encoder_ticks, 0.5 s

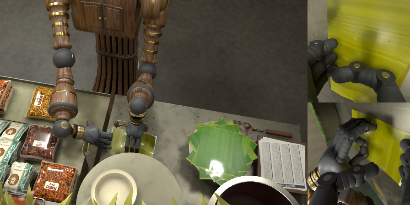R joints 57 -17 36 54 -90 102, 665 158 1028, -17 87 -45, -3 -47 -88, 38, tips 0 17 124, 23 70 148, 0 73 147, -23 74 147. L joints 28 0 97 1 -104 0, 647 239 952, 37 0 -93, -93 0 -37, 1, tips 0 -22 109, 23 -40 146, 0 -41 147, -23 -41 147. Torso joints 783. Camera 1224 319 2410, -49 -1 -87, -15 99 7
2701,1854,2457,2659,1027,3213,38,0,17,124,23,70,148,0,73,147,-23,74,147,2368,2053,3157,2054,867,2047,1,0,-22,109,23,-40,146,0,-41,147,-23,-41,147,783

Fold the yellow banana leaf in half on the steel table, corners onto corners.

2705,1855,2447,2662,1030,3209,39,0,17,124,23,74,147,0,74,147,-23,74,147,2386,2113,3147,2114,842,2053,0,0,-22,111,23,-38,147,0,-38,147,-23,-38,147,783
